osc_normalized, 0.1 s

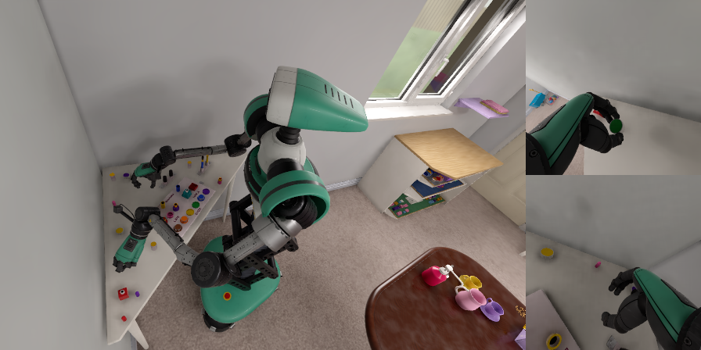R 506 -202 101, 0 0 -100, 99 -13 0, 41, tips 15 19 124, 24 75 125, 7 75 126, -9 40 66, -22 39 59. L 525 137 67, 12 -4 -99, -44 -90 -1, 25, tips 15 -28 125, 24 -67 126, 6 -67 125, -10 -40 64, -22 -39 58. Base. Camera 292 571 1019, -28 -66 -70, -96 16 23

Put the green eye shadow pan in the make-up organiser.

[0.093, -0.110, -0.001, 0.002, 0.003, -0.046, 0.14, 0.000, 0.000, 0.000, 0.000, 0.000, 0.000, 0.000, 0.000, 0.000, 0.000, 0.000, 0.000, 0.000, 0.000, 0.000, -0.082, -0.092, 0.017, 0.006, 0.010, -0.104, 0.80, 0.000, 0.000, 0.000, 0.000, 0.000, 0.000, 0.000, 0.000, 0.000, 0.000, 0.000, 0.000, 0.000, 0.000, 0.000, 0.000, 0.000, 0.000]
